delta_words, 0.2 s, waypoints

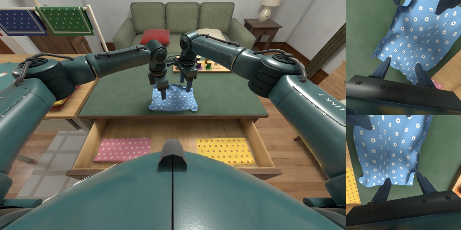R 62 404 508, -1 100 5, -35 -5 94, 66. L -56 406 463, 0 98 17, 34 16 -93, 65. Base. Head 0 52. Camera 1238, 0 79 62, 100 0 0

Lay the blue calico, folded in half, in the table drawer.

R left 4 tipaway 1 ccw 7 open 6 L right 4 up 1 near 12 tipaway 3 ccw 7 tipright 1 open 6 B500500500
